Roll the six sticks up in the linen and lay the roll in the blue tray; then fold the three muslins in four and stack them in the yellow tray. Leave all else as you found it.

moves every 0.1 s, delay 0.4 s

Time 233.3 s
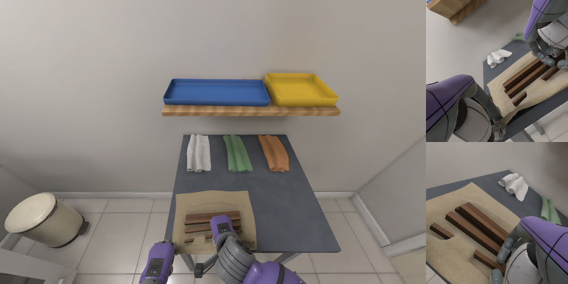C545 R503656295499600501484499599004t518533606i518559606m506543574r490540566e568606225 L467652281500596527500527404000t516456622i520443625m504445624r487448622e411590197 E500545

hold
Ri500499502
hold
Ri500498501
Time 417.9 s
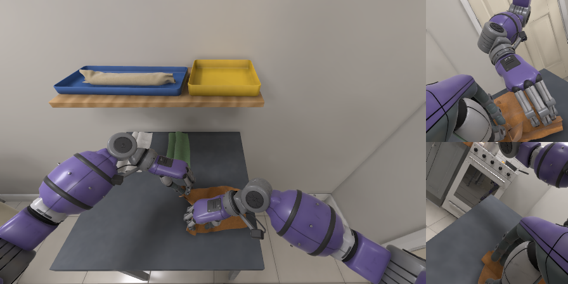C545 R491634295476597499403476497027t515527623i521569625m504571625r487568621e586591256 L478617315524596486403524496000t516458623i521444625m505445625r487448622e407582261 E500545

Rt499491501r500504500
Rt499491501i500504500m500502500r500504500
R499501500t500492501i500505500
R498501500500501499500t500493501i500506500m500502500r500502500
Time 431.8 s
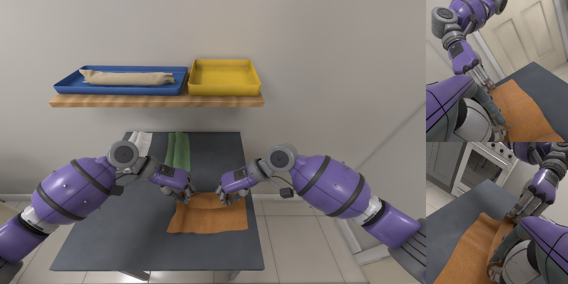C545 R515624310493600494400493501000t516545621i521558624m504557624r488556622e594580264 L477620309515598490401515499000t516458623i521444625m505445624r487448622e404582257 E500545

R500511486502499498500 L500513485502500504500
R500513487502499498500 L501513487502500504500
R500513490502499498500 L501513489502499504500
R499512493502499498500 L501513492502498504500
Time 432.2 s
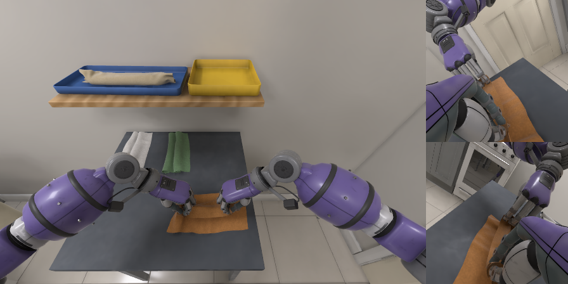C545 R515625303494600494400494501000t516545621i521558624m504557624r488556622e596580260 L477625301509599494400509500000t516458623i521444625m505445624r487448622e401581253 E500545

R499512495503498497500 L500512493503498503500
R499509496 L500509496
R500507497502498499500 L500507497501499501500
L501504499501499501500
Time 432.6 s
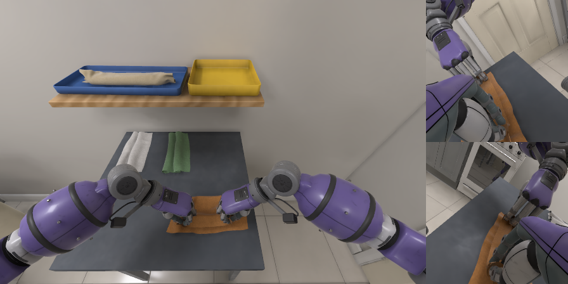C545 R515630298497600497400497499000t516545621i521558624m504557624r488556622e597581256 L477630296503600497400503499000t516458623i521444625m505445624r487448622e400582249 E500545

hold
R500500500 L500500500
hold
hold
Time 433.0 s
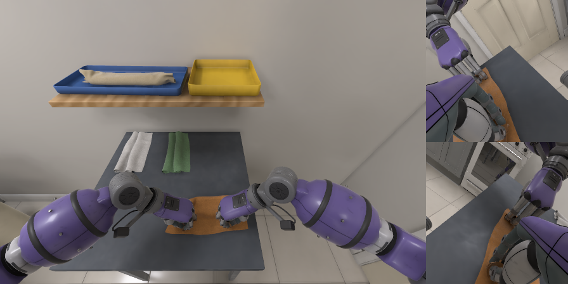C545 R515634297500600500400500497000t516545621i521558624m504557624r488556622e597582255 L477634295500600499400500497000t516458623i521444625m505445624r487448622e400583247 E500545

R500501499 L500500499
R500502499 L500501499
R500503498 L500503498
R500503498 L500504498
R500503498 L499503498
R501502499 L499502498
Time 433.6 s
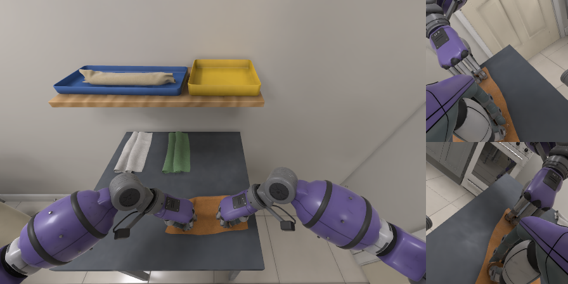C545 R515634296500600500400500496000t516545621i521558624m504557624r488556622e597582255 L477634295500600500400500497000t516458623i521444625m505445624r487448622e400583246 E500545

L499502499t500493497i499506498m500501499r500499500
Rt501506498 Lt500501500i500501500m500498500r500495500
R502501500t500502499i500494498m500499500r500501500 L498501500t499507502i500497501m499496501r500493500
Rt499494502i500499500m500502501r500504500 Lt499509502i500496501m499494501r500493500
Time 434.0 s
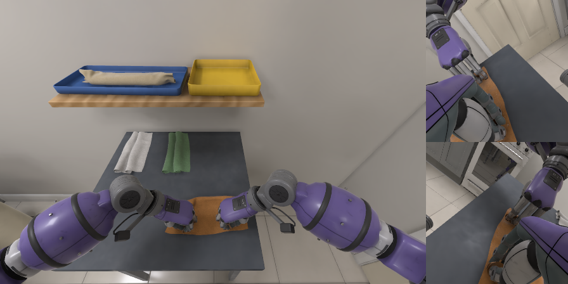C545 R515635296500600500400500496000t516545621i521558624m504557624r488556622e597583254 L478635294500600500400500496000t516458623i521444625m505445624r487448622e400584246 E500545

R502500500t499488503i500502501m500504501r500506500 L497501500t499510502i500494501m500494501r500495500
R502500500t499487503i500505501m500505501r500506500 Lt500506501m500497501
R503501500i500506501r500504500 L497502500t500507500i500493500m500497500r500497500
R503501500t500495501i500505501 L497502500m500499500
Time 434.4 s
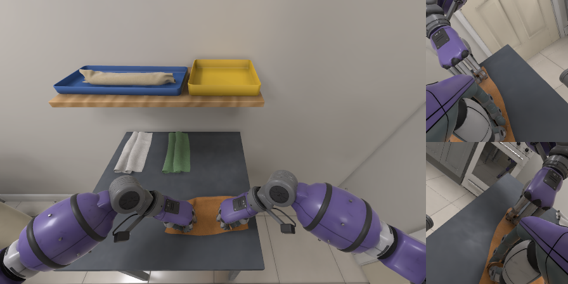C545 R515635296500600500400500496000t516545621i521558624m504557624r488556622e597583254 L477635294500600500400500497000t516459623i521444625m504444624r487445622e400583245 E500545

R503501500t500494500i500506500m500503500r500503500 L497502500t501508500i500492500m500496500r500496500
R502501500t500494500 L498501500t501508501i500493501m500496500r500496500
R502501501t500492500i500507500m500504500r500504500 L497501500t501508501i500493501m500495500r500496500
R503501501t500492500i500506500m500503500 L497501500t500508500i500493500m500494500r500496500
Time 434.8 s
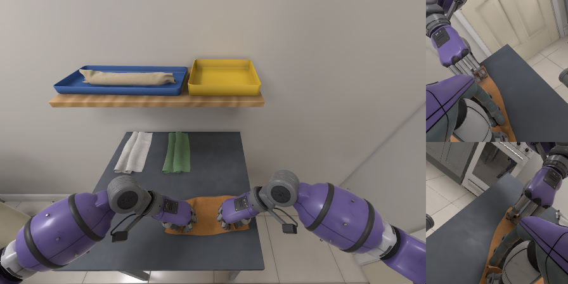C545 R516635295500600500400500496012t515534624i521561625m504562625r488562622e598582254 L476635294500600500400500497013t515467624i521440625m504438626r487439622e399583245 E500545

R503501500t500492500i500506500m500503500r500504500 L497502500t500507500i500494500m500497500
R503501500t500492501i500506500m500504500r500504500 L498502501t500507500i500493500m500497500r500496500
R502501500 L497501501t500505500
R502501500t501494501i500505501m500504501r500504500 Lt500506500i500493500m500496500r500497500
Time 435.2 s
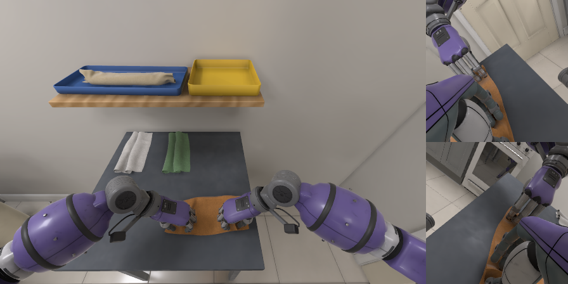C545 R517635295500600500400500496022t515529624i521566625m504565625r488565622e599582254 L475635293500600500400500497025t515474624i521433625m504434625r487434622e398582245 E500545

R503501500i500501500m500503500 L497501500t500499500r500498500
Rt501494500m500504500r500504500 Lt500498500i500495500m500499500r500501500
R503501500i500499500 L498501500i500501500m500498500r500497500
Rm500502500 L498501500i500500501m500499500r500498500
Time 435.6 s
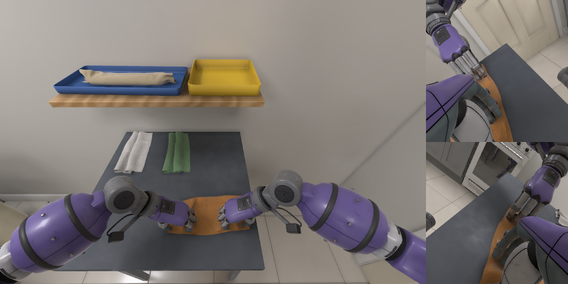C545 R518635296500600500400500496037t515520624i521574625m504570625r488570622e599581253 L474635294500600500400500497039t515482624i521426625m504429625r487429622e398582245 E500545

R502501500m500501500 L497501500i500501500
Rt500499500 Li500502500r500499500
R501501500 Li500503500m500499500r500498500
Rt499500500 Lt500501500i500503500
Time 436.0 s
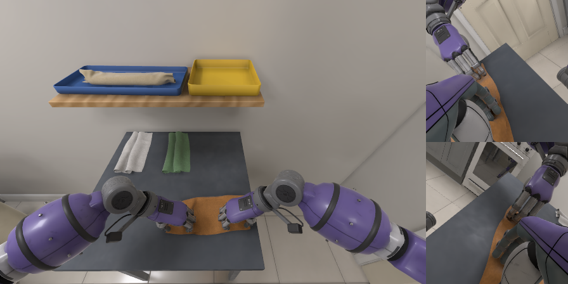C545 R520635296500600500400500496044t516516624i521575625m504574625r488575622e600581253 L473635293500600500400500497043t515481624i521422625m504426625r487428622e397581244 E500545

Rt500503500i500498500m500499500r500496500 Li500503500r500499500
Rt500508499i500495499m500498499r500494500 Li500503500
Rt500511499i500494499m500497499 Li500503500
Rt500508499r500497500
Rt500503500m500498500r500497500 Li500503500
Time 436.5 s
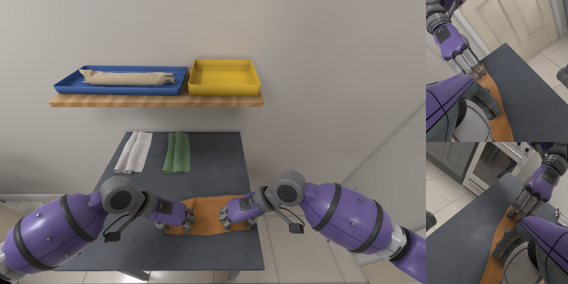C545 R520635296500600500400500496045t515515624i521575625m504575625r488575622e600581253 L473635293500600500400500497043t515481624i521423625m504425625r487424622e397581244 E500545

Rt500499500i500498500m500498500
Rm500498501r500497500
R500499500t500498501 L499500500i501503500
R500496500i500499500 L499497500
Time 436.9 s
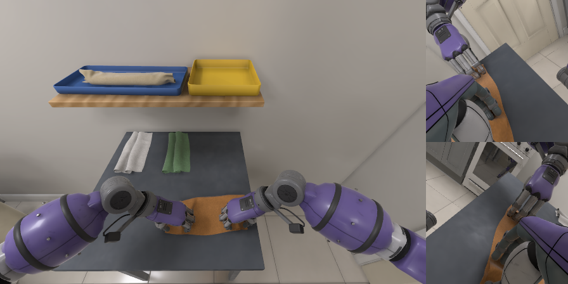C545 R520635296500600500400500496032t515525623i521571625m504573624r488569622e600581253 L473635293500600500400500497043t515482624i521424625m504425625r487424622e397581244 E500545

R500492501r500499500 L499492500
R500486501t500498500i500502500m500502500r500504500 L500486501i499500500
R499483501t500495500i500506500m500505500r500510500 L498483502t500499500i499499500r500501500
R495484502500501500500m500505500 L493481504500500499500
R490486504r500506499 L486481508500500498500i500501500
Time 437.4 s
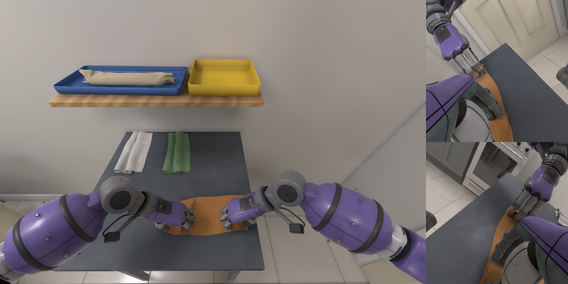C545 R520635295500600500400500496032t515523624i521570625m504570625r488566622e601581253 L472635293500600500400500497042t515482624i522426625m504425625r487424622e396581244 E500545

R485489505500501499500t500498500i500502500m500502500r500503499 L479481511500500497500t500495500i500503500m500501500r500501500
R481490507500501499500t500497500i500502500m500503500r500503500 L474481515500500497500t500498500i500501500m500502500r500502500
R480491507500502500500t500498500 L473482515500500497500t500496500i500502500
R481492508t500498500i500502500r500502500 L473482515500500497500t499500500i501500500
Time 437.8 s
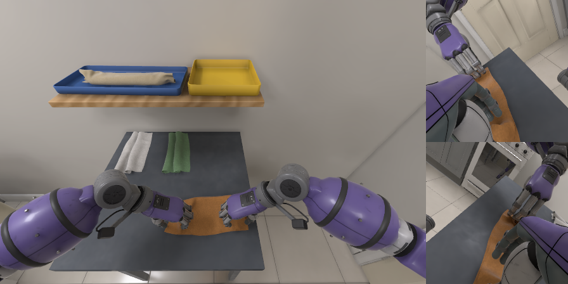C545 R519628296500600500400500497040t515519624i521575625m504574625r488574622e601579254 L471628294500600500400500496041t515481624i521426625m504425625r487425622e394578245 E500545

R481494507 L473483515500500497500t500499500i500501500r500501500
R481497506500501500500 L474485515501500497500t500501500i500499500m500502500
R481499506 L474487516503500497500
R482501506 L475488516503500497500t500500501i500501500m500499500r500501500
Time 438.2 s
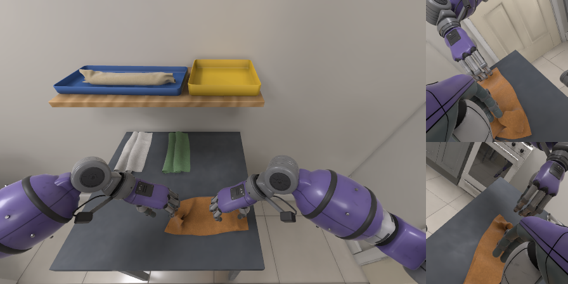C545 R512624299500600500400500499046t515516624i521577625m504578625r488578622e596581259 L462620300505600501400505497036t515478624i521428625m504426625r487426622e390572244 E500545

R483502506 L476489515503500497500t500495499i500503499m500499500
R484502505 L478489514503500497500t500499500i500501500m500501500
R487502504 L482491511502500498500t500501500i500499500
R492501503 L488494508502500499500
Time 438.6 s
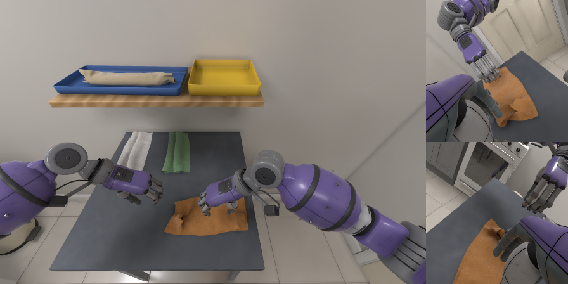C545 R504623301500600500400500500048t515515624i521578625m504578625r487579621e589583264 L451614306509600503400509497035t515478624i521428625m504428625r487427622e386567244 E500545

R496500502 L494497504
hold
hold
L502503499499496500500m500499500r500499500
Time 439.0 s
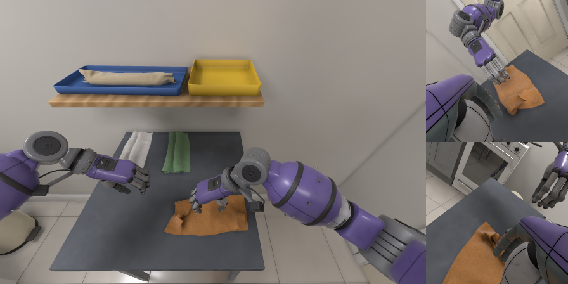C545 R498623304500600500400500500048t515515624i521578625m504578625r487579621e583585267 L442609312514599506401514497033t515477624i521429625m504428625r487428622e385564244 E500545

L505504498498492501500t500502500i500498500m500498500r500498500
L509506496498487502500
L512508495498484502500t500503500i500498500m500498500r500498500
L512508495498482501500
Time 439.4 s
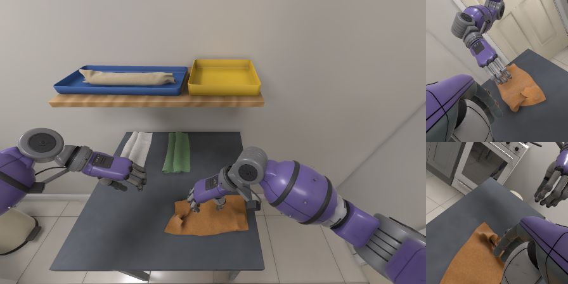C545 R497623304500600500400500500048t515515624i521578625m504578625r487579621e582585268 L440608313514599508401514498034t515478624i521428625m504429625r487428622e385564244 E500545

L512508496497481501500t500502500i500498500m500498500r500498500
L513508496497482501500
L513509495498482502500t500502500i500498500m500498500r500498500
L513509495498481502500
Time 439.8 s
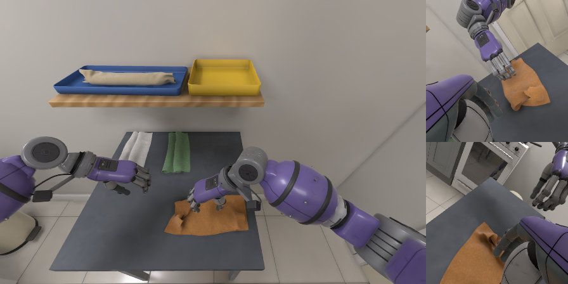C545 R497623304500600500400500500048t515515624i521578625m504578625r487579621e582585268 L443610312511599507402512484038t515479624i521427625m504427625r487426622e383563241 E500545

L513508495498481501500t500502500i500498500m500498500r500498500
L514508495498482501500
L514508495498482501500
L515508496498482501500t500501500m500499500r500499500
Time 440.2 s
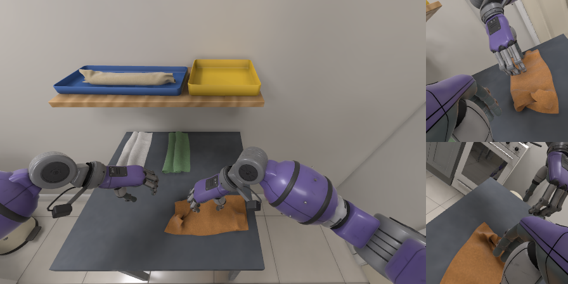C545 R497623304500600500400500500048t515515624i521578625m504578625r487579621e582585268 L448614310507600505410509458042t515481624i521425625m504425625r487424622e382563237 E500545

L517509496498481501500i500499500
L517509496499481501500
L517509495499482501500t500501500m500499500r500499500
L517508496499482501500
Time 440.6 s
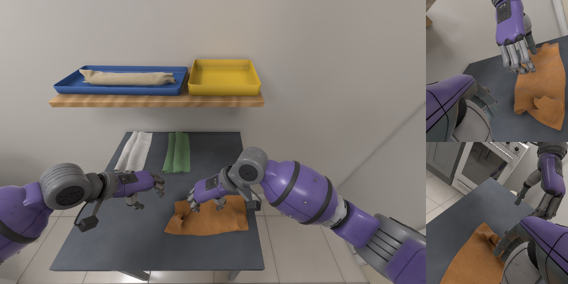C545 R497623304500600500400500500048t515515624i521578625m504578625r487579621e582585268 L454618308503600503426505433046t515483624i521423625m504423625r487422622e384567236 E500545

L517509496499481501500i500499500
L517509496499481501500
L515509496499483501500e528524497
L513510496499486501500e523518497
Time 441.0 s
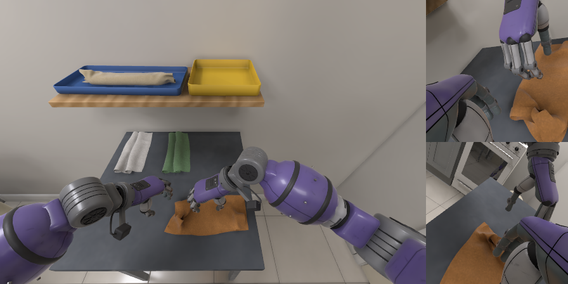C545 R497623304500600500400500500048t515515624i521578625m504578625r487579621e582585268 L461622306502600502446502416047t515484624i521422625m504422625r487421622e392579233 E500545

L508511498500490501500e517513496
L505513498
L502514499
L500514499
